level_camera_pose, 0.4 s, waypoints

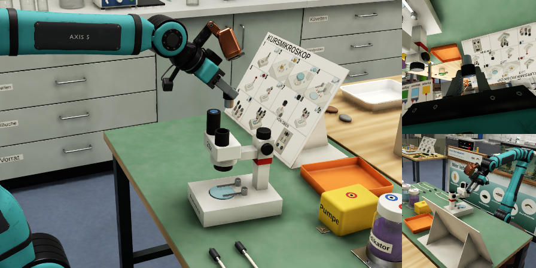R 75 445 1185, 68 67 29, -39 -1 92, 29. Camera 685, 1 43 90, 100 -1 0
R519611546568567529461499592029

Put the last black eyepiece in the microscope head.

R512596514573567509488500599000
